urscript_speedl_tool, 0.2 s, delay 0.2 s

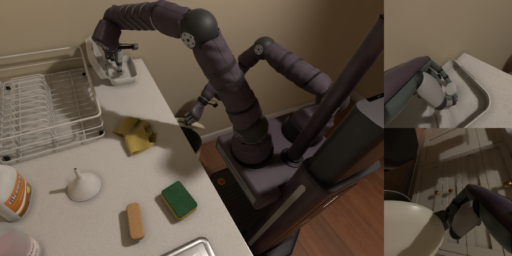R 53 1006 912, -60 80 -3, -9 -10 -99, 0, tips 21 47 89, 16 43 141, 6 35 80, -9 32 70, -23 31 62. L -259 627 869, -1 100 7, 19 7 -98, 17, tips 15 -17 139, 16 -59 140, 7 -38 66, -9 -36 58, -23 -35 52. Camera 1570, 7 75 66, 100 -9 0

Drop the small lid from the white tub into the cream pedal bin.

speedl(in_tool([0.000, 0.000, 0.000, 0.00, 0.00, 0.00]), a=5) # right
rq_move(255) # right
set_thumb([0.000, 0.000, 0.000]) # right
set_index([-0.005, -0.004, -0.004]) # right
set_middle([0.000, 0.000, 0.000]) # right
set_ring([0.000, 0.000, 0.000]) # right
set_little([0.000, 0.000, 0.000]) # right
speedl(in_tool([0.195, -0.013, -0.023, -0.26, 0.01, -0.09]), a=5) # left
rq_move(252) # left
set_thumb([0.000, 0.000, 0.000]) # left
set_index([0.000, 0.000, 0.000]) # left
set_middle([0.000, 0.000, 0.000]) # left
set_ring([0.000, 0.000, 0.000]) # left
set_little([0.000, 0.000, 0.000]) # left
